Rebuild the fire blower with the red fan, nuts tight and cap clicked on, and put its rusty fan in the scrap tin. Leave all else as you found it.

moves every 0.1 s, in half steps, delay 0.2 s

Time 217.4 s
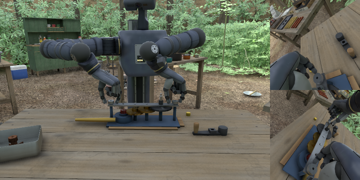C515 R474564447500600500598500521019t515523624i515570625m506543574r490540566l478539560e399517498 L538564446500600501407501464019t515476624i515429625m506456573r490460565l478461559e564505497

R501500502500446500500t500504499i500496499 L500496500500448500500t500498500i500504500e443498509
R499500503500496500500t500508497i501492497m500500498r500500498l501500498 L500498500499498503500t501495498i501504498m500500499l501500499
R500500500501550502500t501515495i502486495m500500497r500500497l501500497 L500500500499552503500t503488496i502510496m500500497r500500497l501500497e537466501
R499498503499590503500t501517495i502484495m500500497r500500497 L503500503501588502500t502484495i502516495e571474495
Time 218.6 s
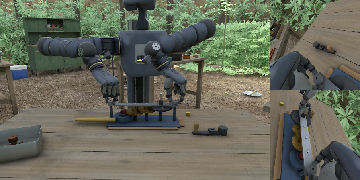C515 R474564447500600501572501430009t514529624i515562625m507544566r490540558l479539553e390513508 L538564446501600501419500558009t514469624i515435625m507456566r491460558l479460553e585495501

R503498501498590501500m500501498r499501499l500501499 L498498501499588503500m500499498r499499499l500499499
R504498500500600500500 L497496499501598502500t503490497i502511497r499499499
R504498500501606502500 L498498501501606502500t503492498i502510498m500499499l500499499
R504498500501604502500t506517495m500500499r500501499l500501499 L498498501499604503500t503491498i502512497r500499499
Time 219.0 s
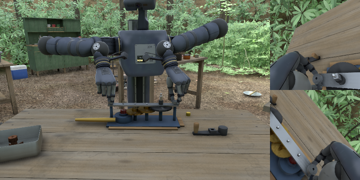C515 R474564447501600501513500401009t513529624i515562625m507545563r490541557l478541552e395512502 L538564446500600501472499596009t514469624i515435625m507456563r490458557l478459552e601495507

R504498500499596503500 L498498501499596503500t502495499i501507498
R504498499501588502500e572494443 L496498501501588502500
R504498499501582502500e574470453 L498498501501580502500t502492498i502509498
R504498500501562502500e556462468 L500500500499560503500t501494498i501507498m500500501e515524507
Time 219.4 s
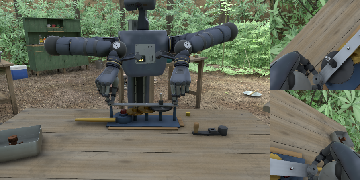C515 R473564447501600500445501416009t512529624i515562625m507545562r490542556l478542551e409512490 L538564446500600501542499591010t515470624i515435625m507455562r490458556l478458551e614499513

R504496499501530502500 L502500499498530501500t501492498
Lt500493499i500505499
R502498499 Lt499491498i501507499
L502500499500500500500t499489497i501508498
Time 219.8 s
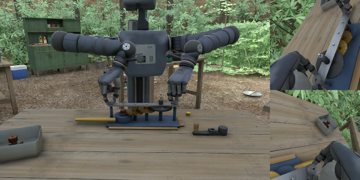C515 R474564448500600500424500435009t513530624i515563625m507545562r490542556l478542551e416507486 L538563446500600500565500576010t517470624i515436625m507455563r490458556l478458551e615502514

Lt499488496i501510497
Lt499486496i502512496
R502500499500500500500 Li502513496m500500499
Lt499486496
Li502512496
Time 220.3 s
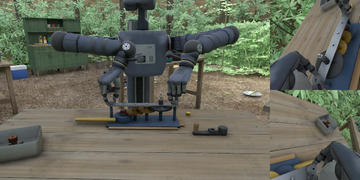C515 R473564448500600500424500435009t514530624i515563625m507545562r490542556l478542551e416507486 L538563446500600500565500576009t516470624i515437625m507455563r490458556l478458551e616502514

Rt506516495r500501500
R504500499503488501500t504510498i502490497 L504500499500488500500t499491498i501507498
R503498497503460501500t500502500i500498500r500499500 L504500499500460500500t500499500i500501500
R503498497500434500500t500499500i500501500r500499500 L502502499501434497500t500501500i500499500e480474493
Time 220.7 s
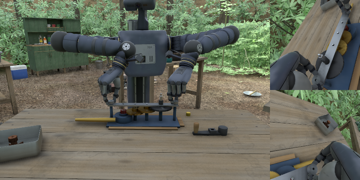C515 R473564448500600499425500434009t514530624i515563625m507545562r490543556l478542551e415507487 L538563446500600500564500577009t516470624i516437625m507455562r490458556l478458551e615502514

R502498499500416500500t500498500i500502500 L502502499501416497500t500503500i500498500
R500500500500408500500t500497499i500503499e429502557 L502502499499408498500t500504500i500498500
R500500500500400500500t499496500i500505500m500500502r500500501l500499501 L500500500500400500500t500504500i500498500
R498500501500392500500t500496500m500499506r500498503 L498498501500392500500
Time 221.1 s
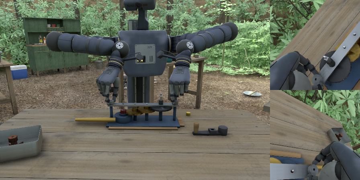C515 R474564447500600500466500406013t515527624i515566626m507545562r490542556l478542551e403507495 L538564446500600501520499598013t516472624i516433625m507455562r490458556l478458551e609497511

R496500501500396500500m500498507r500499506l501498505e442510562 L496498501499396498500t500502500m500501502r500501502l500501501
R497500499500406500500t501499500m499499507r500499504l501499504 L496500501499406498500t499502500i499499500m500501506r500501504l500501504
R500500500502414499500m499500506 L498500501501414497500l500501503
R500500500501420497500m500500502r500500502l501499503 L500500500502418499500i500499500m499500506r500501506l501501505
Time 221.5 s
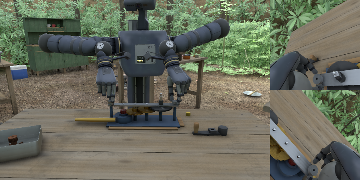C515 R474564447499600500539500408019t514523624i515571626m507543569r490540561l478540554e392509506 L538563446500600500448500585017t516475624i515432625m507456564r490458557l478459552e593495504

R499498498499422498500m500501502e497502503 L498500501500422500500i500499500m500500503l500500503
R499498498499420498500r500500502 L499502503500422500500m500500502r500501505l500500503
R502500499500414500500r500500502l500500502e516532475 L500500500502416499500m500500502r500500502e438536483
R500502500500410500500m500500501r500500502e527550464 L502500499502412499500r500500502e442560481
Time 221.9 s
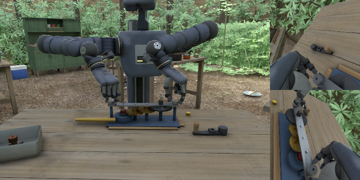C515 R474564447500600500584500445019t515523624i515571626m506543573r490540563l479539558e391511507 L538563446500600500409500541018t515476624i515430625m507456570r490460564l478460557e579498499

R500502500500402500500r500500502 L500504500502404499500m500500502l501500501e432540489
R500500500500394500500t500501500i500497499 L503506501501396497500t499498500i500502500m500500503l501501502e415502500
R503498501499404498500t500509500i501488499 L500498500499404498500t500490500i501510500e415488507
R501498502499422498500t500511500i501488500 L500496500497424499500t500497499i500503499e428490508
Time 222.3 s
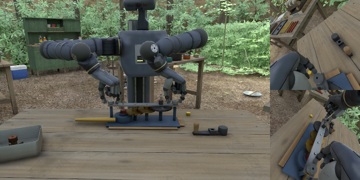C515 R474564447500600500599500510019t515523624i515571626m506543574r490540566l479539559e399518497 L538564446500600501404500474018t515477624i515430625m507457572r490460566l479460559e564505497

R501500502500446500500t500505500i500495500 L500498500500448500500t501491498i501509498m500500498r500500498l500500498e442496509
R500500500501498502500t501503499i501496498m500500499r500500499l500500499 L502496499500498500500t502486496i502514496m500500497r500500497
R500502500501552502500t501509496i502490495m500500497r500500497l500500497 L500498500501552502500t502483495i502516495m500500497r500500497l501500497e537472501
R498500501499588503500t501507497i501494497l501500497 L501498502501588502500m500500497r500500497e577472499
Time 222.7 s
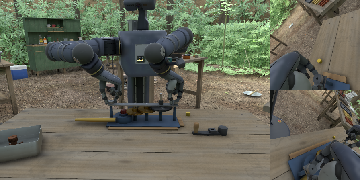C515 R474564447501600500583499556011t515528625i515564626m506543574r490540566l479539559e406518492 L538564446500600501427501432009t515470624i516435625m507457573r490460565l479461559e553502498

R498498501498604501500t502507498i501492498m500500497r500500497l501501497 L500498500499606503500m500500497r500500497l501499498e590484496
R499498503499604498500t503509498i501490497m500500497r500500497l501501497 L500498500498604501500m500500497r500500497l500500498e591498498
R501498502499598498500t503511498i501489497m500500497r500500497 L499496498498596501500t500485496i503516495m500500497r500500497l500500498
R501498502500592500500t503512497i502487496m500500497r500500497l500500498 L499498498498590501500
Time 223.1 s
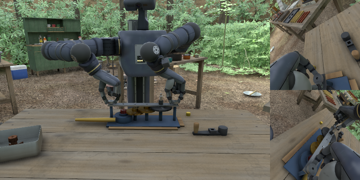C515 R474564447499600500600501495010t514529623i516564625m506544570r490540562l479539556e394517503 L538564446500600501400500490008t516469624i515436625m507456569r490460562l479460556e570499498

R501498504497588499500t503514496i502487496m500500497r500501497l500500498 L498498501500586500500m500500497r500499497l500499498
R503498503497586499500t504516496i502485496m500500497 L498498501501584502500e570488516
R503498503500588500500m500500497r500501498l500501498 L497498499501584502500m500500497l500499498
R503498503500590500500 L497498499499588503500m500499498r499499498
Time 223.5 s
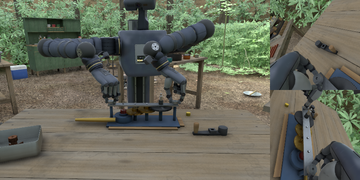C515 R474564447500600500576501435009t513529624i516563625m506544566r490541558l479540553e390514508 L538564446501600501415500553008t514469624i516435625m507456566r491459558l479460553e585495501

R503498503498594501500i502485495m500501498r499501499l500501499 L498498501499594503500
R504498500498604501500 L498498501501602502500t504486495r500499499l500499499
R504498500498608501500 L498498501501606502500
R504498500498602501500t505516495r500501499l500501500 L498498501501602502500r500498499
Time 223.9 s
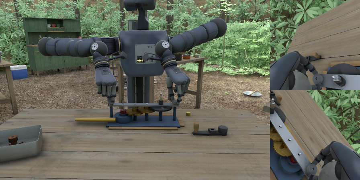C515 R473564447500600501519501402009t513529624i516563625m507544563r490542557l479541551e395514501 L538564446501600501467500594008t513469624i516435625m507456563r490459556l478459552e602495507

R504498500498594501500 L496498501501594502500
R504498500498588501500e569496446 L496498501501586502500
R504498499498580501500t505514496i502487496e565474456 L496498501501578504500t503487496i502515495
R504498499498532501500t502506499i501494499e532448484 L496498501501532504500t502494498i501507498
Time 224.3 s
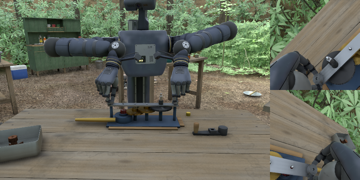C515 R473564447500600501449501414010t513529624i515563625m507545563r490542556l478542551e410514489 L539564446501600500538499593009t514469624i516436625m507455563r490457556l478458551e614499513

R504496499498472501500t500499500i500501500e489452515 L496498501501472502500t501500500i500499500
R500498500499432498500t500498500i500502500 L495498504502430499500t500501500i500498500
R498498501501414497500t500497500i500503500 L494498502502410499500t500502500i500497500e462480480
R498498501500404500500t500496500i500503500 L499500498500400500500t500504500i500497500
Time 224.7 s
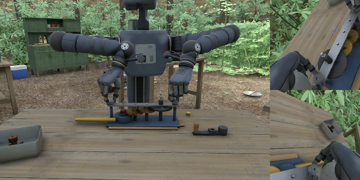C515 R474564447500600500443500418011t513528624i515565625m507545563r490542556l478542551e409506490 L539564446500600500546500589011t514470624i515434625m507455563r490457555l478458551e613498513

R500500500500396500500i500503500 L503504497500392500500i500497500
R501502502499392498500t500498500 L502504499499390498500i500498500m500500501r500501501
R498500501499398498500t501499500m500499505r500500503l501498503 L500500500501398497500t500502500m500501505r500503503l500501501
R498498501499408498500t502499500i500501500m500498507r500499504l500499503 L500500500501406497500t501502500m500502507r500503504l501502505
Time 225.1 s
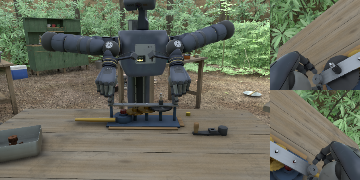C515 R474564447499600501511501401017t513524624i515568625m507545563r490542556l478542551e394509503 L538563446499600500475499597016t514474624i515430625m507455563r490457556l478458551e600496506

R502498499499414498500i500501500m500499507r500500505l500498505 L502502499501412497500m500501507r500501506l500501504
R502498499499416498500m500500506r500499505l500499503 L503502501501416497500t501501501m499500505r500500504l500501503
R499500498499418498500m500501504r500500503 L501502502500418500500m499499504l500501504
R499498498499416498500m500500502r500500502l501500502 L498502501500416500500r500500502l501501504
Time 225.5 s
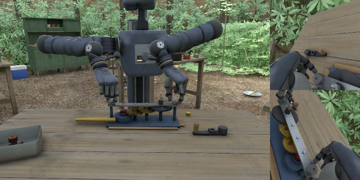C515 R474564447499600501570501429018t515523624i515570625m507543570r490542561l478540556e390512508 L538563446500600500420500560018t515476624i515430625m507457571r490460561l478460555e584497500

R502500499500414500500m500500501r500500502e523528470 L499500498502414499500r500500502e439544485
R502500499500410500500 L502500499502410499500r500500502
R501502502500398500500l500500502 L503504501501402497500r500500502e424518497
R501500502499396498500t500505500i500494500r500499501 L501502502501400497500t500493500i500506500r500500502e412490505
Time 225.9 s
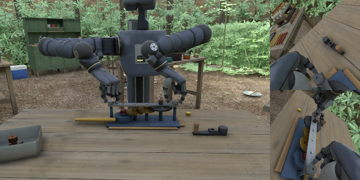C515 R474564447499600500598501482018t515523624i515570625m507543574r490541564l479539558e395517502 L538563446499600501400499501019t515476625i515429625m506457574r490460564l479461559e571505497

R501498502499412498500t500511500i500488500r500499501 L500496500499414498500t500488500i500512500e420486509
R500498500500432500500t500511500 L502496499500432500500t500496500i500505500e435496510
R502500499501454502500t501502499i501496498 L502498499498454501500t501493498i501505498m500500499r500500499e451500506
R502500499501478502500t501508497i502490496m500500498r500500498l501500498 L501498497498478501500t503486495i502510496m500500497r500500497l500500498
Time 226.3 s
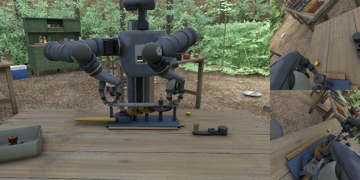C515 R474564447501600500588499548011t515528625i515565626m507543574r490540566l478539560e406518492 L538564446501600501421501439010t514471625i515435626m506456574r490460566l479461559e554504498

Rt501515495i503485494m500500497r500500497 Lt503485495i501512496
Rm500500497r500500497l501500497 Lt503485495i502514495m500500497r500500497l501500497
R499498503500500500500t500516496i502483495m500500497r500500497 Lt503485495i502515495m500500497r500500497
R499498503500516500500m500500497r500500497l500500498 L501498502500516500500t502493498i501507498m500500497r500500497l501499498
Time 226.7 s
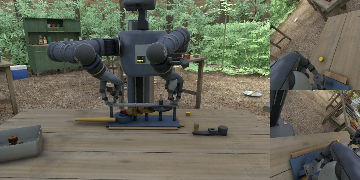C515 R474564447500600500579500561009t516529624i516564625m507543571r490540564l479539558e409518490 L538564446500600500431500427009t514469624i515435625m506456571r490460563l479461557e551504498

R501500502500544500500t500513497i502486496m500500497r500500497l500500498 L503498501500546500500t502491498i501508498m500500497r500500497l500500498e532470499
R501500502498572501500t501512497i502488496m500500497r500500497l500500498 L503498501500574500500t502489497i501510497m500500497r500500497l500500498e557466498
R500500500498592501500m500500497l500501498 L503498501501592502500t502486496i502512496m500500497l500500498e578476496
R500500500500602500500t504513496i502487496m500500497r500501497l500501498 L502500499501600502500t501492498i501507498m500500497r500499498l500499498e588494496
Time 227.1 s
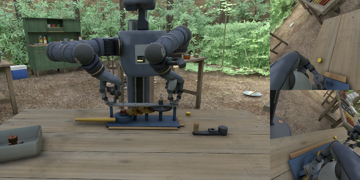C515 R474564447500600501590500543009t513529624i515563625m507543568r490540560l479539555e402518495 L538564446500600501417501444009t515470624i515435625m506456567r491460560l479461554e557500498

R500500500500600500500t504515495i502486495m500500497l500501498 L501498497498600501500t500493498i501506499e587500499
R500500500499594498500t504517495i502485495m500501498l500501498 L499498498498594501500m500499498r499499499l500499499
R500498500499588498500t504515496i502487496r499501499 L499498498498588501500t500491498i501509498r499499499l500499499
R502498499499584498500t504510498i501492498m500501499l500501499 L499498498500582500500t501490497i502511497e565484514
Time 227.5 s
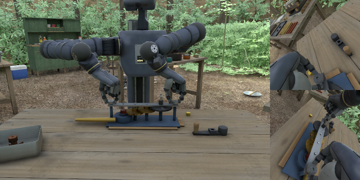C515 R474564447499600500596501473009t513529624i515563625m507544564r490541557l478541552e391516506 L538564446500600501401500513010t516470624i515434625m506456564r491459557l479460552e575498499

R502500499500580500500t504508498i501493498r500501499 L499498498500578500500t501488497i503514496r500499499l500499499
R502498499500576500500t504510498i501491498r500502499 L499500498501574502500t501486496i503515495r500499499
R502498499500554500500t504513497i501490497 L499498498499554503500t501485496i503516495r500499499
R499498498500526500500t505515496i502488496 Lt501485495
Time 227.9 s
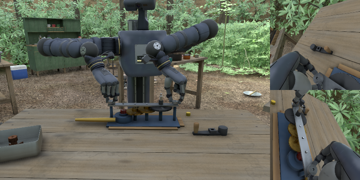C515 R474564447500600500564500423010t513528624i515563625m507545563r490542556l478542551e390514508 L539564446501600501425500567010t515469624i515434625m506455563r490458556l478458551e589495502

Rt505517495i502487496
Rt505518495i502486496 L494500496500500500500
hold
Rt502519495i503482494 L495498498
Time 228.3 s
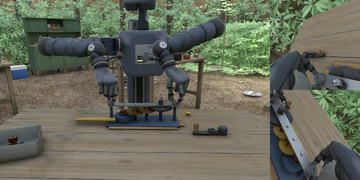C515 R474564447500600500549500413010t514529624i515562625m507545563r490543556l478542551e390514507 L539564446500600501438500578009t515469624i515435625m506455563r490457556l478458551e592494503

Rt501506498i501494498m500500501r500500501l500500501
Rt500495500i500505500m500500502r500499502l500499502
Rt498496500i503505500m500500503r500499502
R500500500t493499500i508502500m500500503r500499502l501499502
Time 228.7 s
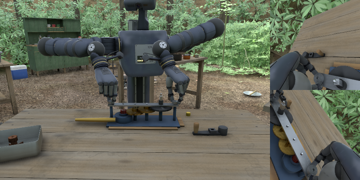C515 R474564447500600500549500413012t513527624i516563625m507545563r490543557l478542552e391514507 L539564446501600501438500579009t515468624i515435625m506455563r490457556l478458551e592494503

Rt488504500i512497500r500500502
Rt487507500i512493500m500500502
Rt492508500i506492500r500500501l500500501
Rt502511499i498489498r500500501l500500501 Lt500487496i503516495
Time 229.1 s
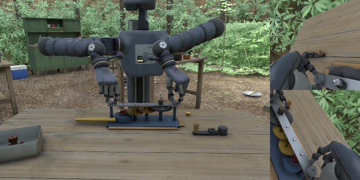C515 R474564447500600500549500413011t501528624i528562625m507545567r490542559l478541554e391514507 L539564446501600501438500579009t515468624i515435625m506455563r490457556l478458551e592494503

Rt511515498i492485495m500500501r500500501l500500501
Rt515516497i492484494r500500501
Rt516510499i494489496
Ri494489495m500500501
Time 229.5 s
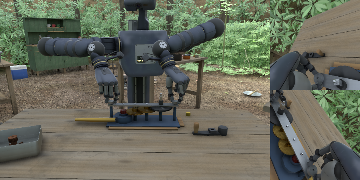C515 R474564447500600500549500413000t501535624i527555625m507545568r490542560l478541555e391514507 L539564446501600501438500579008t515468624i515435625m506455563r490457556l478458551e592494503

Rt515512497l500500501
Rt515513496i494488493r500500501
Rt516515495i494487493
Rt516516495
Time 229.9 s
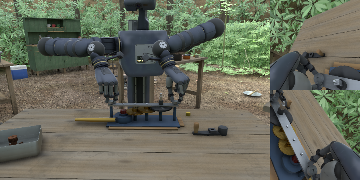C515 R474564447500600500549500413004t503532624i524557625m507545569r490542561l478541556e391514507 L539564446501600501438500579008t515468624i515435625m506455563r490457556l478458551e592494503

Rt516518494i497486494l501500500
Ri498485494
hold
Rt508498500i497504500
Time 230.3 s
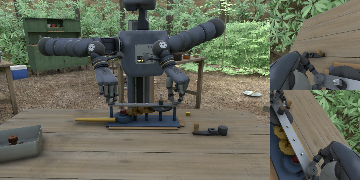C515 R474564447500600500550500413008t508529624i518560625m507545569r490542562l478541556e391514507 L539564446500600501438500579008t515468624i515435625m506455563r490457556l478458551e592494503

Rt507496500i498506500
Rt505496500i499506500
Rt496499500i504503500
Rt489503500i511498500
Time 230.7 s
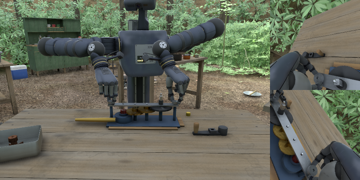C515 R474564447500600500549500413016t515525624i515565625m507545569r490542562l479541556e391514507 L539564446501600501438500579008t514468624i515435625m506455563r490457556l478458551e592494503

Rt485507500i514494500
Rt489508500i510492500
Rt498510500i502491499
Rt508513499i494487497
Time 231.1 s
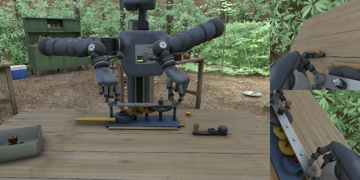C515 R474564447500600500549500413008t500530625i530561625m507545569r490542562l479541556e391514507 L539564446500600501438500579008t514468624i515435625m506455563r490457556l478458551e592494503

Rt514516497i492484494
Rt516511499i494488496
Rt516511498
Ri494489495
